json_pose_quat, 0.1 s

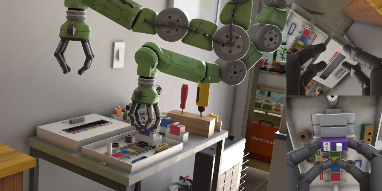R 378 172 922, 0 -1 -100, -100 1 0, 39, tips 19 -27 146, 18 28 146, -18 8 141, -18 -8 141. L 495 402 1127, -1 0 -100, 83 56 -1, 29, tips 18 23 146, 18 -22 146, -18 -22 146, -18 22 146. Base. Camera -369 1241 1313, 57 -80 -21, -80 -59 8
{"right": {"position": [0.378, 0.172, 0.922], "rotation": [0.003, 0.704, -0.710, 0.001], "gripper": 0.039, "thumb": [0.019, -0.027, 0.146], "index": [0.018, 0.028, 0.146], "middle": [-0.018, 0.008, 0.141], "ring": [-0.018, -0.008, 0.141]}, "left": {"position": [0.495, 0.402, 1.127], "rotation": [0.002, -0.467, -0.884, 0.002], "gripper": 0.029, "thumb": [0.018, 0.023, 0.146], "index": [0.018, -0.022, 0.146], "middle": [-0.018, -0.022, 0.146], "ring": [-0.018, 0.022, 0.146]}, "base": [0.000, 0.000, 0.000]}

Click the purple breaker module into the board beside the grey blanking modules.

{"right": {"position": [0.379, 0.172, 0.920], "rotation": [0.003, 0.704, -0.710, 0.002], "gripper": 0.024, "thumb": [0.019, -0.012, 0.142], "index": [0.018, 0.007, 0.140], "middle": [-0.018, 0.008, 0.140], "ring": [-0.018, -0.008, 0.140]}, "left": {"ring": [-0.018, 0.023, 0.146]}}
